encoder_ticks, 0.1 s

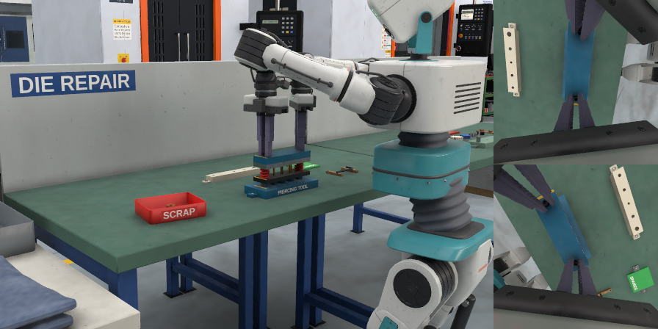R joints 95 12 -83 87 -86 98 -153, 449 -5 132, 0 0 -100, 76 -65 0, 12. L joints 116 32 -112 97 111 -80 155, 467 143 132, 0 0 -100, -100 -10 0, 12. Torso joints 375. Base. Camera -593 1431 448, 65 -73 -21, -75 -66 1
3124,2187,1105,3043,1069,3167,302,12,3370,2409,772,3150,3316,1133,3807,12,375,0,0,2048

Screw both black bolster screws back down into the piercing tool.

3129,2187,1099,3042,1075,3162,608,0,3347,2416,805,3150,3296,1111,3503,0,375,0,0,2048
